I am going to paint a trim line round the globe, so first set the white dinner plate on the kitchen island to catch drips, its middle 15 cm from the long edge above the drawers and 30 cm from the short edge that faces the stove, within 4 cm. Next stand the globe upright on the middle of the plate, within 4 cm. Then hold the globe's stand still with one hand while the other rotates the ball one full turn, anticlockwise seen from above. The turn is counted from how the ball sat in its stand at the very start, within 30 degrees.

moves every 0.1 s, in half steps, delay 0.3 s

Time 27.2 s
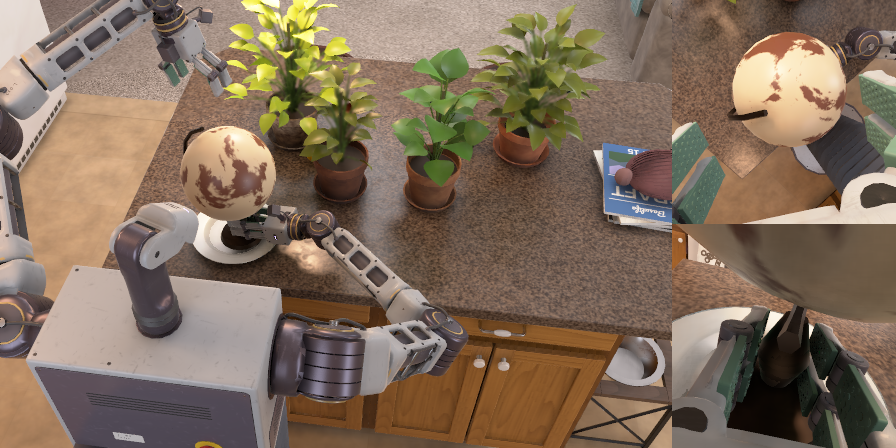C546 R443816553409523534535500594035e551793449 L430718561525597504583481447112e346697494

R501494497
hold
hold
hold
hold
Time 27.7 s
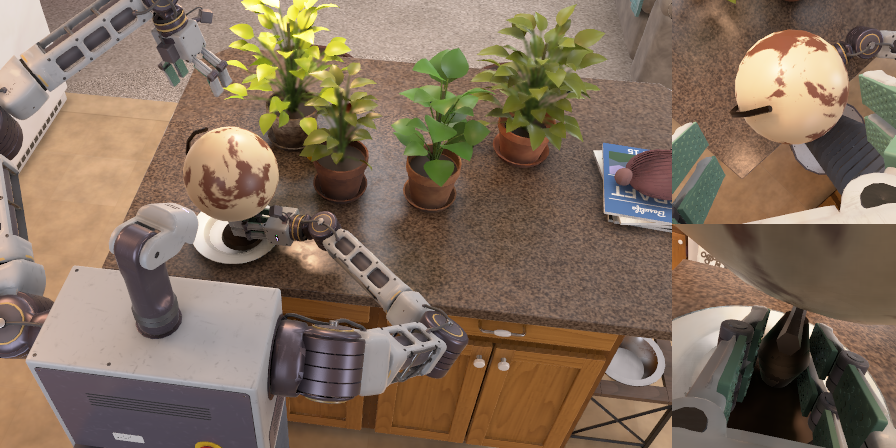C546 R444816553409522534535500594035e551793449 L430718561525597504583481447112e346697494

hold
R501496497499500498515
hold
hold
hold
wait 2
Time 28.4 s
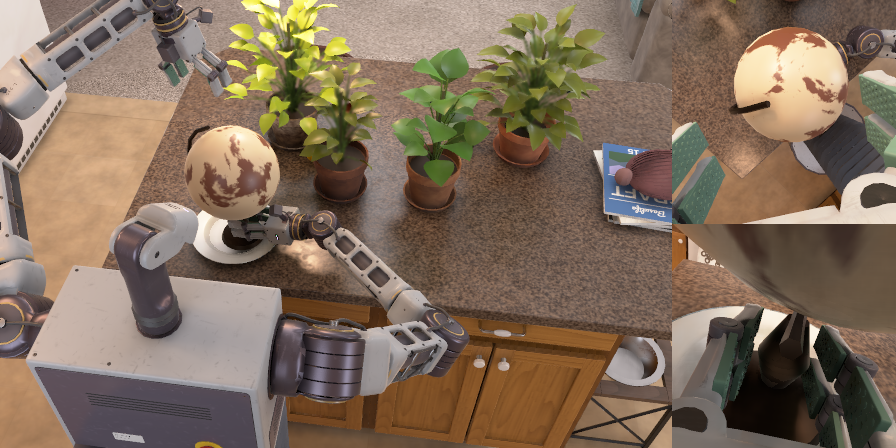C546 R444816553409523534535500594050e551793449 L430718560525597504583481447112e346697494

hold
hold
hold
R499498498
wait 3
R499496498500500500460 L493508492500500500489
R499496498500500500460 L486522488500498500465
R498498497502500499460 L475538485
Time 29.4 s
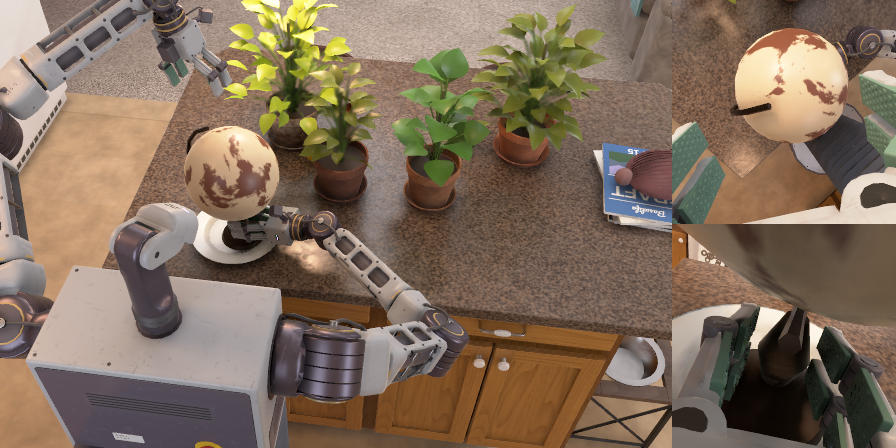C546 R444816553409523534535501594050e551793449 L430718561525597504583481447112e346697494

R498498497502500499464 L468550482500498500460
L466556478500496500469
L466556478500496500465
L466556478
L466556478500498500465
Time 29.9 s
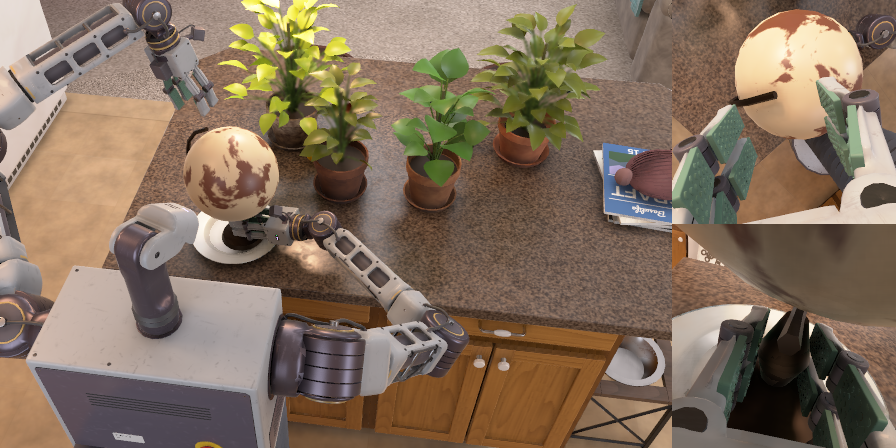C546 R444816553409523534535500594035e551793449 L425728557524597505583482448056e338700493

L469556479
R499500498500500500500 L473554481500498500483e469520488
L483550487
L496544493500498500500
L503534498
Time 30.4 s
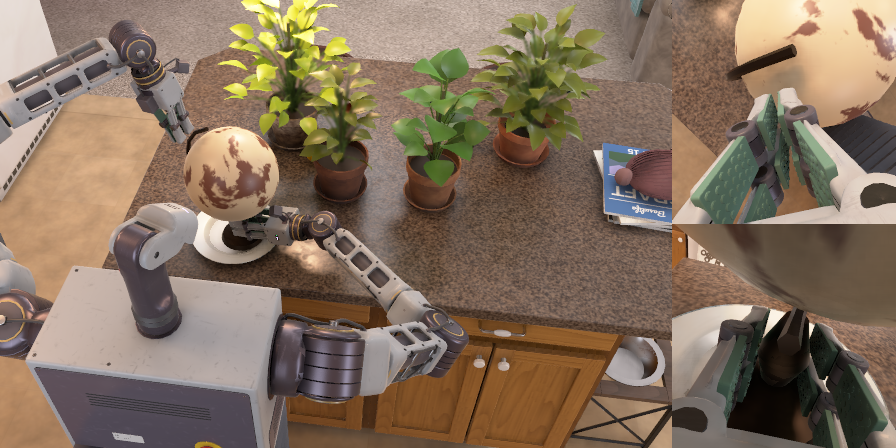C546 R444816553409522534535500594035e551793449 L415746552524597506585482450000e323709488

L505522501
L504508500
hold
hold
hold
